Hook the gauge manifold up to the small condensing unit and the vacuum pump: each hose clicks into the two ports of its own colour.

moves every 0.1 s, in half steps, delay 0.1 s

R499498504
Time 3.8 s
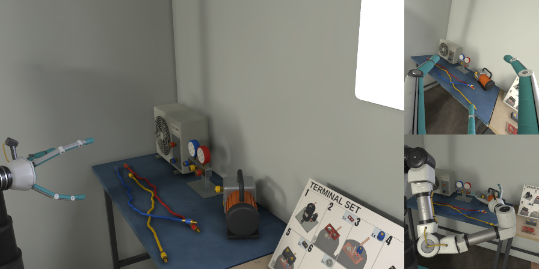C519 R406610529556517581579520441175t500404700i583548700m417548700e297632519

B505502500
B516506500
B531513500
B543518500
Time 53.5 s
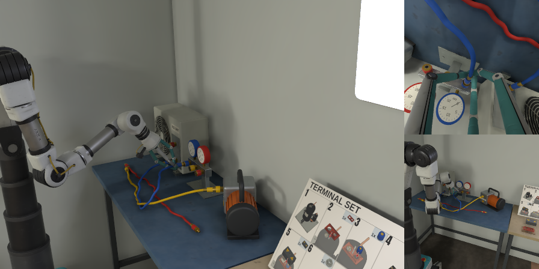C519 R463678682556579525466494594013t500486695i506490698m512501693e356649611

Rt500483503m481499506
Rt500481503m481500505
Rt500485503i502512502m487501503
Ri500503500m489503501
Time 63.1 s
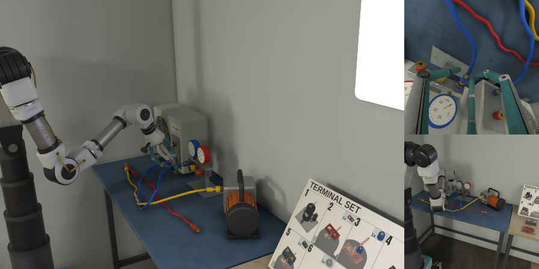C519 R460677682538588529450493586028t500462699i510506700m490506699e366647609

hold
Rt500505500i495497500m504498500
R500496500
Rt500505500i495497500m504498500
Rt500505500i496497500m504497500
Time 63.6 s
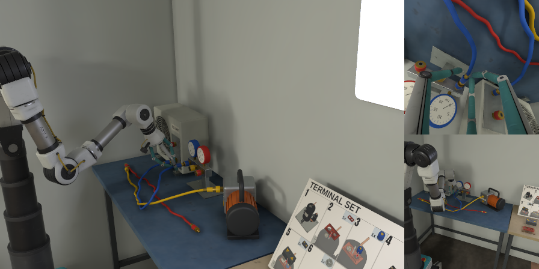C519 R460677682538588529450493586018t500467700i506503700m494504699e366648609

R500498500t500505500m504497500
R500498498t500505500
Rt500505500
R498498498t500505500i497500499
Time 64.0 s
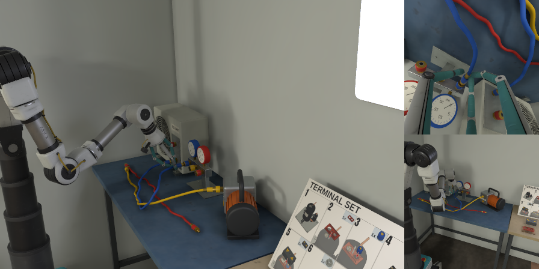C519 R460677681538588529450493586013t500473699i505502701m495502700e366647609

Rt500505500m502500499
Rt500505500
Rt500505500
Rt500501500
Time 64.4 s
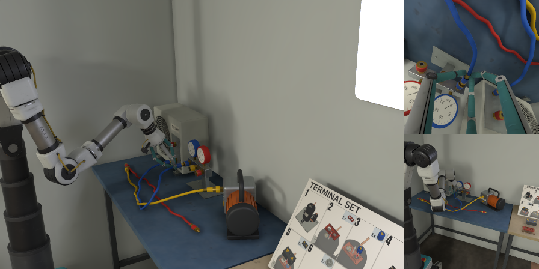C519 R460677681538588529450493586009t500479700i505502700m495503700e366647609

Rt500512496i483491492m517491492
Rt500524490i468482481m531482482
Rt500534485i457476471m542476472
Ri458477472m541477473
R497496504
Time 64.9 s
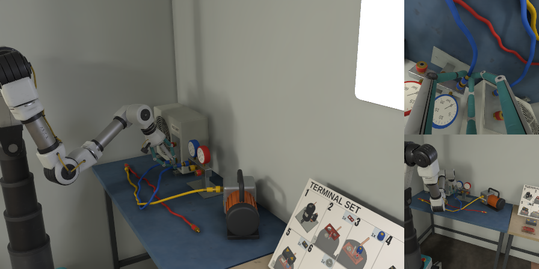C519 R460677681538588529450493586004t500482698i504500699m497501699e366647609

R497496507
R498496512
R502494513
R508494514
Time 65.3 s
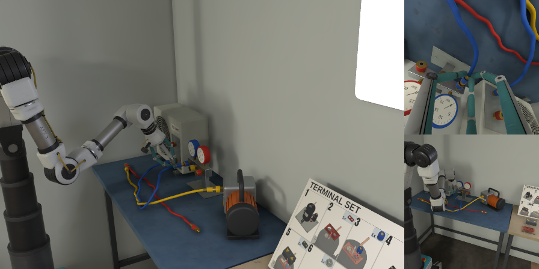C519 R460677682538588529450493586004t500482698i503500699m497501699e366647609

R511494514
R515496517
R519494518i458477473
R521494518m540477474
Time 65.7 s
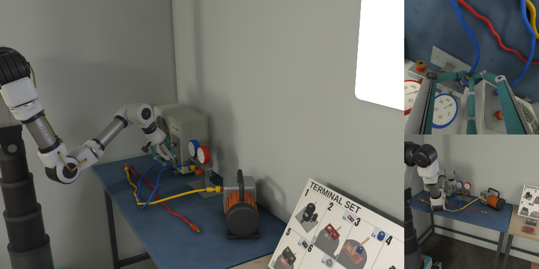C519 R461677682537589528450494587003t500482697i504501699m497501698e367647610

R523492521t500531488
R523492521
R520492522m534478477
R524492525
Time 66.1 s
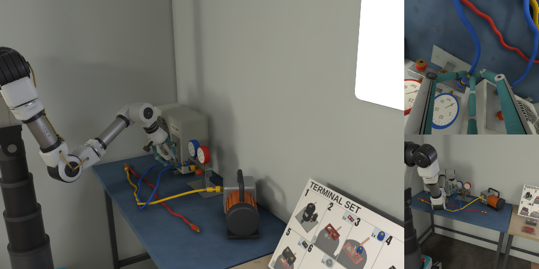C519 R462677683537589527451494587006t500482697i508498700m503501697e369646612

R527492528
R499500504500500500500i453480471
hold
hold
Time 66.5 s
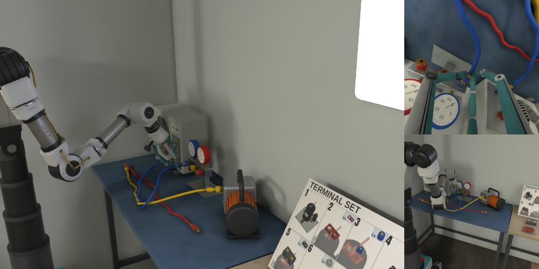C519 R463677683537589526452494588006t500483697i507498701m503502697e370646612

hold
hold
hold
Rt500487501i502507499m488504503
Rt500487500
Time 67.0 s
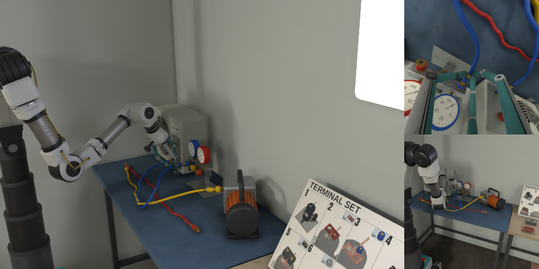C519 R463677683537589526452494587006t500483697i507498701m503502697e369646612

hold
Rt500486500i502504500m494501501
Rt500492501
Rt500495502
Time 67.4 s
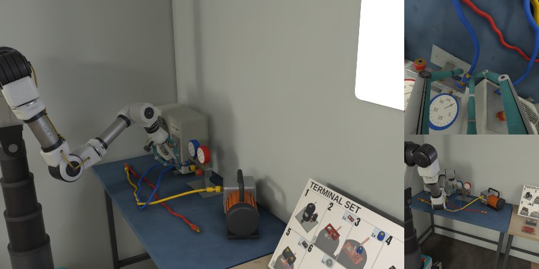C519 R463677683537589527451494587022t500468697i509505700m491505699e370646612

R498498500
Rt500500501
hold
hold
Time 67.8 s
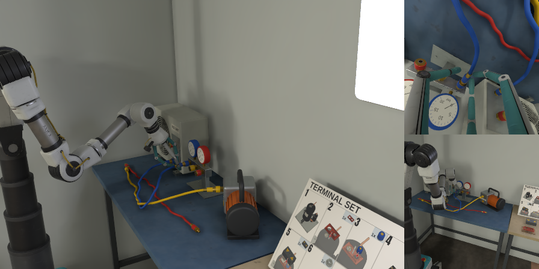C519 R463677683537589527451494587026t500463699i509505700m491505699e370646612

R496486501
R496472501
R492456500500502500500
R489448494500506500500
R481446474500518500500
